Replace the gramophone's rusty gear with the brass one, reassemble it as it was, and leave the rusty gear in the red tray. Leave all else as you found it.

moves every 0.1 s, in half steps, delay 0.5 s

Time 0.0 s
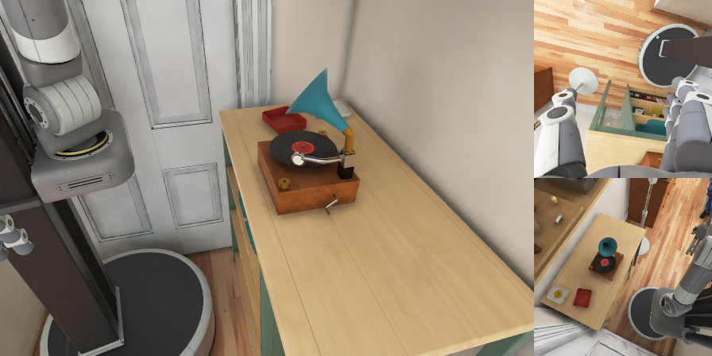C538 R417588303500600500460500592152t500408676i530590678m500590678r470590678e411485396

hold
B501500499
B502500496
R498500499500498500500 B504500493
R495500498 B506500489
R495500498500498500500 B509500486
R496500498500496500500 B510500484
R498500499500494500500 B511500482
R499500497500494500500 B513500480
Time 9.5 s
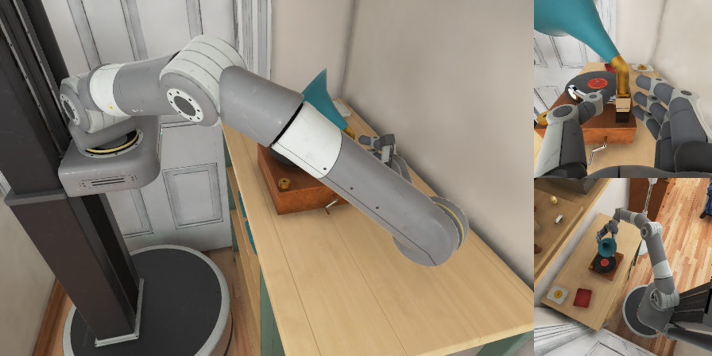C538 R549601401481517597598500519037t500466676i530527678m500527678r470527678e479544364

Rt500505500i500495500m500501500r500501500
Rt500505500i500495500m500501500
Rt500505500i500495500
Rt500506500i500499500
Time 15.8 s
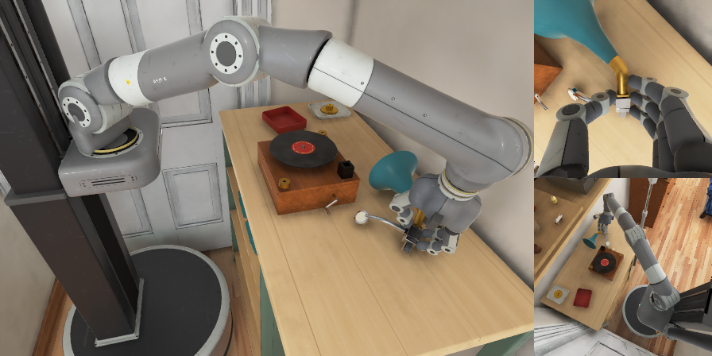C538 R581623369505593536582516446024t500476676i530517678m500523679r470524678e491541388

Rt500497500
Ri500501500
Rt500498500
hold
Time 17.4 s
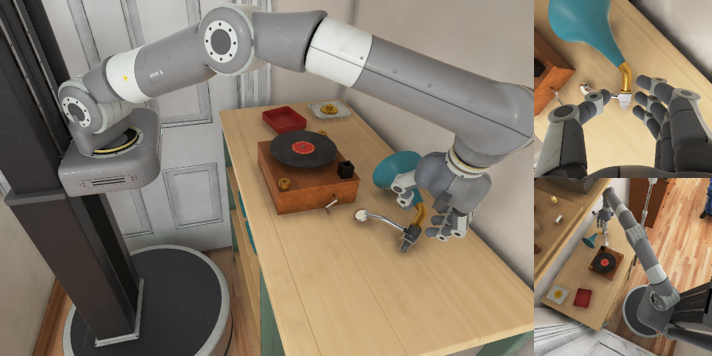C538 R580609370506593535581516443040t500467676i530530678m500530679r470530678e488531391

R428478573487526505500
R429486576488524508500
R429490576488526508500
R429496576487526510500
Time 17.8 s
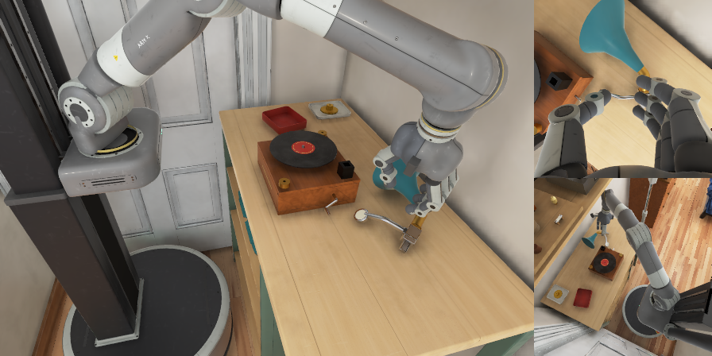C538 R568603383510596526571511430040t500467676i530530678m500530679r470530678e475509407

R426500577489526510500
R429504576489526510500
R429504576488526512500
R432504575488526512500
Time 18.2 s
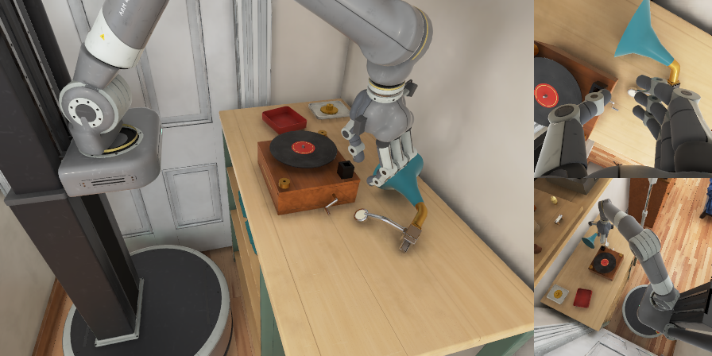C538 R554599397511598516557507418040t500467676i530530678m500530679r470530678e458495422

R441504563490522509500
R455504548492516507500
R474502528496510505500
hold
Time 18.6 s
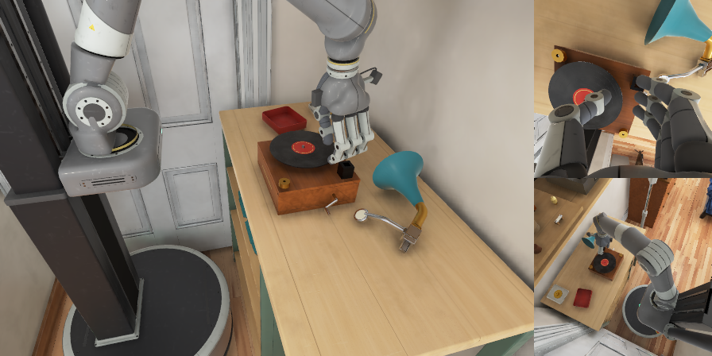C538 R536599416506600504536502407040t500467676i530530678m500530679r470530678e444488429

hold
hold
R500500500
Rt500499500i500502500m500501500r500502500
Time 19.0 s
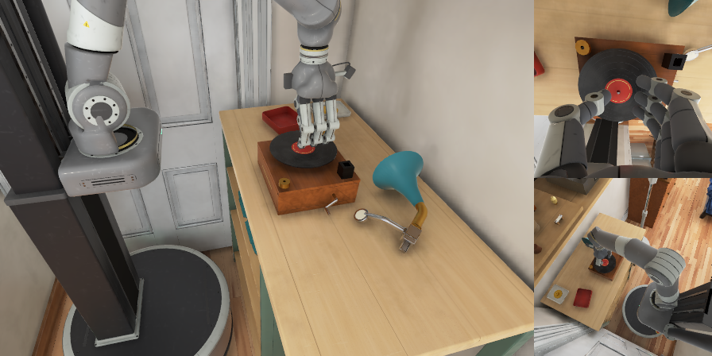C538 R526600426502600498524498403040t500467676i530530678m500530679r470530678e436486432

Rt500482503i500518502m500518502r500518502
Rt500451501i500544502m500544502r500544502
Rt500429489i500564493m500564493r500564493
Rt500429479i500563486m500572479r500560487
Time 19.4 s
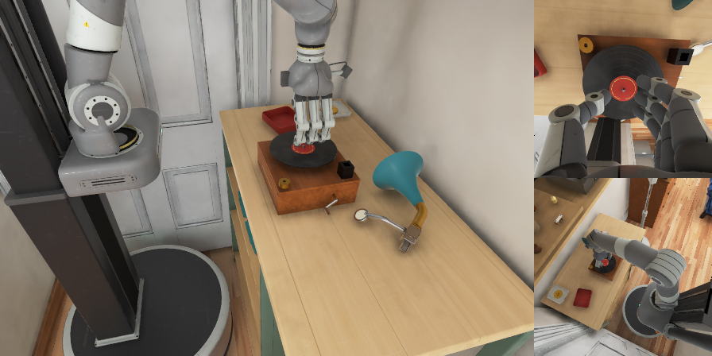C538 R526600427502600498523497403040t500467676i530530678m500530679r470530678e437486432

Ri500548481r500549480
Rt500473484i500530484r500530484
Ri500515490
hold
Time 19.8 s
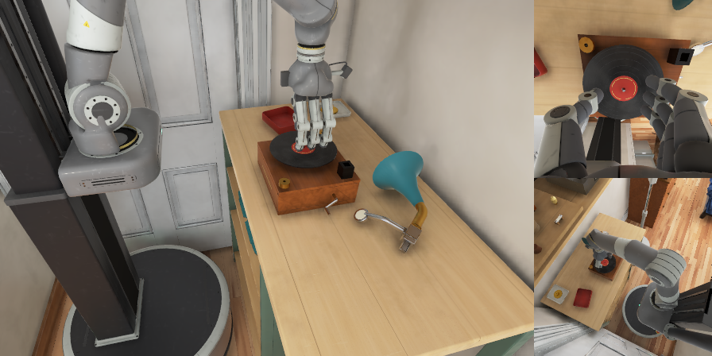C538 R526600427502600498524497403114t500431679i530568681m500568681r470568681e437486432

hold
Rt500497497
R500502500t500504504i500496502m500497502r500497502
R497520501499500502500t500505505i500494503m500495503r500495503
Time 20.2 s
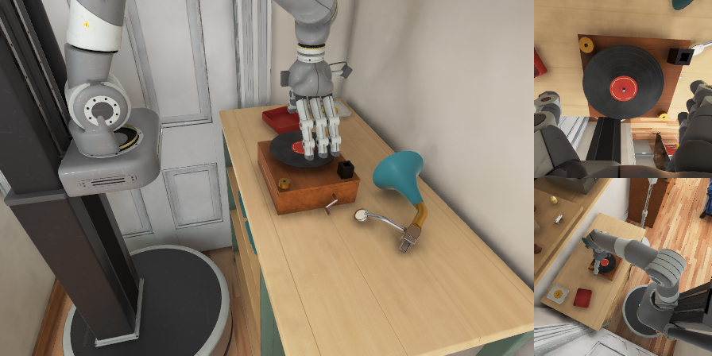C538 R526600427502600498524497403152t500383659i530617661m500618661r470617661e437486432

R494538499500498504500t500506505
R496546500t500507505i500495503m500495502r500496502
R498542499500500500500t500505504i500495504m500496502r500496502
R500532500m500496502r500496502
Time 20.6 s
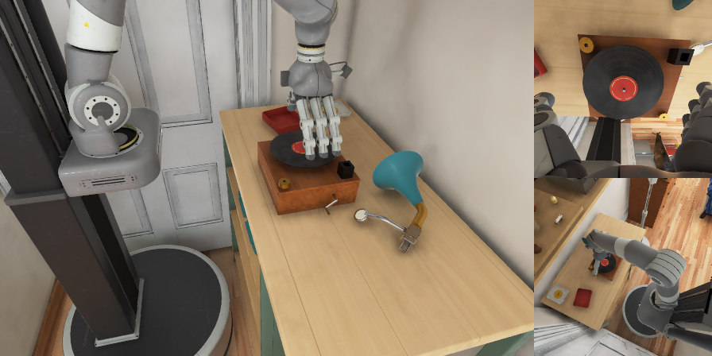C538 R526601427501600498524497403152t500382658i530617661m500617661r470617661e437486432

R500522500i500497502m500497502r500496502
R498512499t500502501i500498501r500500499
R498504499t500501500i500499500r500498501
Rm500499501r500499501
